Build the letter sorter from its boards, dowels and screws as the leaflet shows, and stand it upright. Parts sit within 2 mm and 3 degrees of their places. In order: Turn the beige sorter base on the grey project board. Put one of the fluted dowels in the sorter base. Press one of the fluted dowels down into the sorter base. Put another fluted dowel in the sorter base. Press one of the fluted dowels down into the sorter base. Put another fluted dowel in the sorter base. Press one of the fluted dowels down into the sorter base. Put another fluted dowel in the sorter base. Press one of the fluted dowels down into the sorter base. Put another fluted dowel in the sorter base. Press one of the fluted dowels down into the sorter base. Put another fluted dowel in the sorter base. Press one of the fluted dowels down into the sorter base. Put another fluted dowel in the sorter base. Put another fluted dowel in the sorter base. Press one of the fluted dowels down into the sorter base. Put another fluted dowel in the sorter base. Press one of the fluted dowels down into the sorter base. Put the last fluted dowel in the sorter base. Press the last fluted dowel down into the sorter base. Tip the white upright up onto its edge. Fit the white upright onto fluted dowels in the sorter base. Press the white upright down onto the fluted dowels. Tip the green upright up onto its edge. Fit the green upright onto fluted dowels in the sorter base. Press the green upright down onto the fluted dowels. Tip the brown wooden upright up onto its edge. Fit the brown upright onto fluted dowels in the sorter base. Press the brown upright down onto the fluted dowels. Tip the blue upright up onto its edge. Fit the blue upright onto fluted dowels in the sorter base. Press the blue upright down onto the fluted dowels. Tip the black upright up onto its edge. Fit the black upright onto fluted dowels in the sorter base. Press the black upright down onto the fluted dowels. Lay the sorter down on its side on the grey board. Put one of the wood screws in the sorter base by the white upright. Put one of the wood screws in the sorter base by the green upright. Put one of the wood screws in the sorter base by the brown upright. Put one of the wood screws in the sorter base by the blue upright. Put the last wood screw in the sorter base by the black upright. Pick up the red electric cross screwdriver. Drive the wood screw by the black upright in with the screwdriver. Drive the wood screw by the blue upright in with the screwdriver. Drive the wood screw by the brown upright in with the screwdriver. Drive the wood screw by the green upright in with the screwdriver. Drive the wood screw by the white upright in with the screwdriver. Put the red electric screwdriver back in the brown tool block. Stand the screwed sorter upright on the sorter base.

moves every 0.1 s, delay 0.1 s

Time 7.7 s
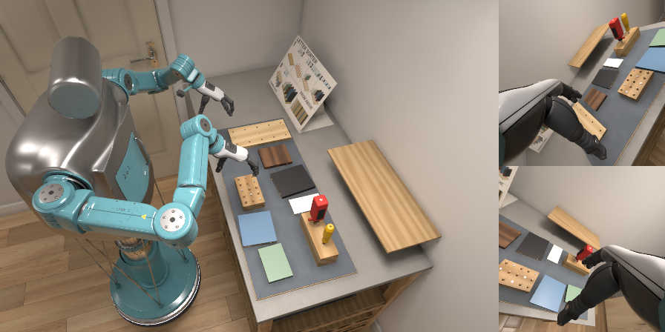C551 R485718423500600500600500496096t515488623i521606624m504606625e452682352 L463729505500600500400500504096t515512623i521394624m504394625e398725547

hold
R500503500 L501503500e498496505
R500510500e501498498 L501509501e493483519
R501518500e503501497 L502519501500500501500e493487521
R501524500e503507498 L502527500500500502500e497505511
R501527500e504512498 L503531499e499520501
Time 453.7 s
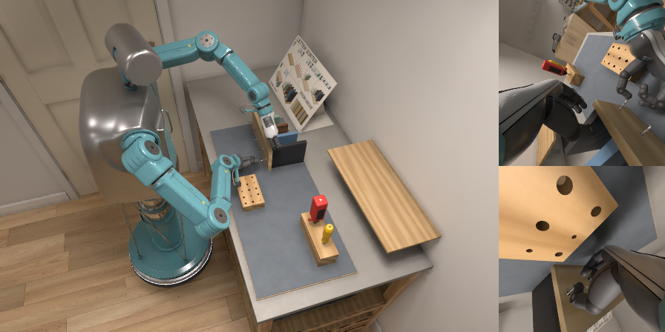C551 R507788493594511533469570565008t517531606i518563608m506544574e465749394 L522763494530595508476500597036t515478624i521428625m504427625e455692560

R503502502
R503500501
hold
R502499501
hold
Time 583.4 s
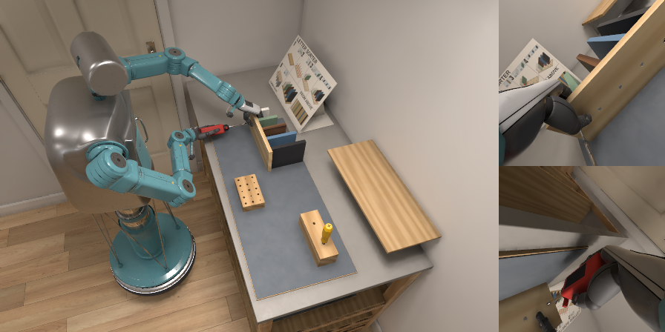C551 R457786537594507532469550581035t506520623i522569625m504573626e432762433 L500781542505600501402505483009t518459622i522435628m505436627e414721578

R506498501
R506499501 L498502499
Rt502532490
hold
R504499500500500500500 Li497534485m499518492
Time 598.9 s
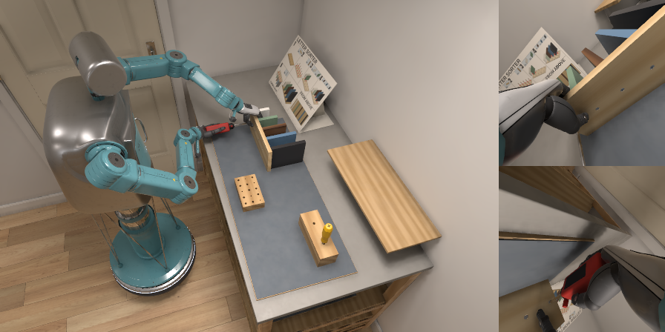C551 R463786539594507533468550580036t507520623i523568625m504573626e434759435 L499782541505600503406506466008t515454619i522431628m508430628e416722574

Rt511534490i498480493m500485495 L489526496
R519498501503501501500t511536489i498479492
hold
hold
Rt511536489
Rt511537488i498478492
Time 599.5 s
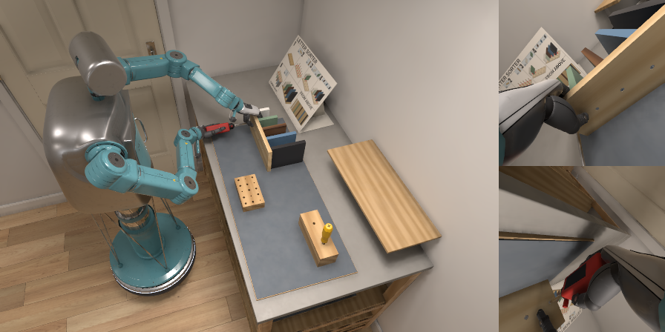C551 R464786539594507534467549581035t506520623i522568625m505573626e435759434 L499782541505600503406506466008t515454619i522431628m508430628e416722574

hold
hold
hold
hold
hold
Rt511536489i498479493
hold
Rt511535490i498480493
hold
Rt511534490m500486495
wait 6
R516499501 L491519497499500506500
R513499501501501500500 L494514498499500504500
R507499500501500500500 L496509498499500502500
R502499500501500500500 L498505499500500501500t505474484i497536485m498523491
R497500499 L498504499t502490496i499513497m499508498
R493500498 L498504498t500499499i500498500m500499500
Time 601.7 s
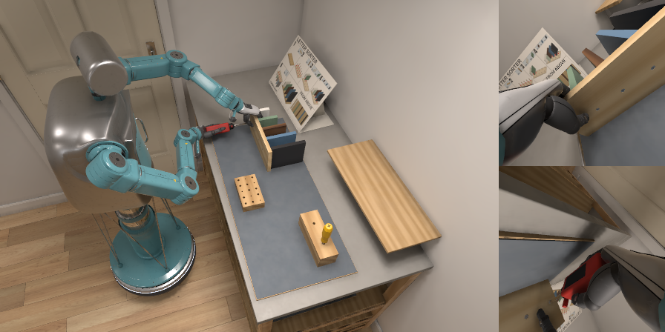C551 R463786539594507534468550580036t507520623i522568625m505573626e435760434 L500782541507600504406507466009t515455620i522433628m508431628e416722575

R490500498 Lt500500499i500497500m500498500
R491500498 L498503499i500498500m501498500
Rt506535489i498478492m500486495 L499496500t500502500i500499499m500498499
L499488500t500508502i499496499m500497499
L500478500t500514504i499497498m498497498e501486504
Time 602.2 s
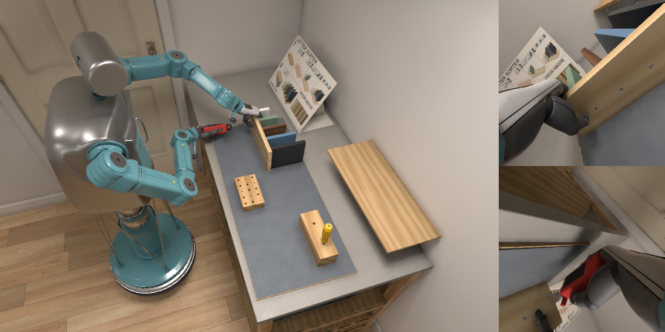C551 R460786538594507534468549581036t510520623i522569625m504573626e433761433 L499782540505600503406506466015t514457620i522427628m508426628e416722574

L500472500t501514504i499501498m497499498e500483505
L500469501t501511502i499504498m497502498e501482504
Rt505535489 L500470500i500504499m498505499
L500476500t500504501i500504500m499506500
L500482500i500504500
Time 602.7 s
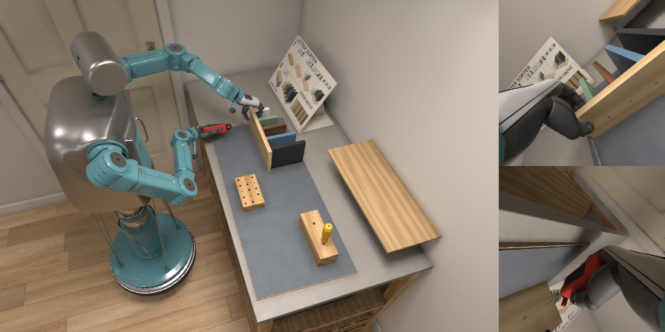C551 R460786538594507534468549581036t509520623i521569625m504573626e433761433 L499768540505600504406506466032t515473624i521428625m505426625e416714576

L500490500i500502500
L500497500
Rt505534489
hold
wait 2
R502496495501501502500t504534489
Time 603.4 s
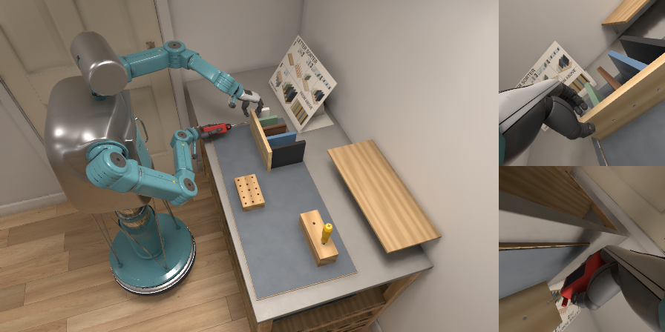C551 R460786538594507534468549581036t508520623i521569625m504573626e433761433 L499763540505600503406506466030t515476625i521431625m504431626e416712577

R504491490502503504500
R508483482503506508500
R511477476505508511500
R513473471506509513500
R515471469507510513500
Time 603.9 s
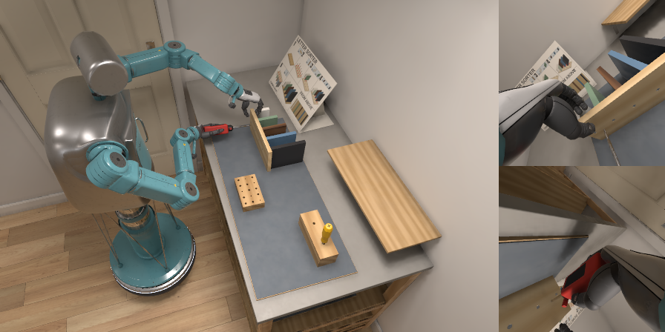C551 R463780531595516527469542585036t507520623i521569625m504573626e436761428 L499763540505600503406506466030t515476625i521431625m504431626e416712577

R515470468507511514500e511495479
R515470468507511514500
R516470469507511514500
R516470469507511514500t503534489m501485495
R515470468507510514500
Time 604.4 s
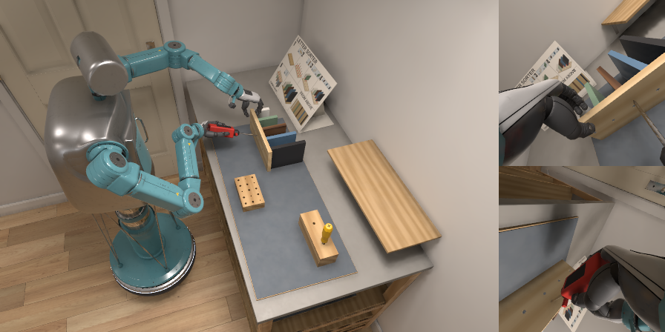C551 R470766514592537513477524594036t507520623i521569625m504573626e441758417 L499763540505600503406506466030t515476625i521431625m504431626e416712577

R515470468507510514500
R516470468507511514500
R517470468507511514500
R516470468507511514500
R516471467507511514500
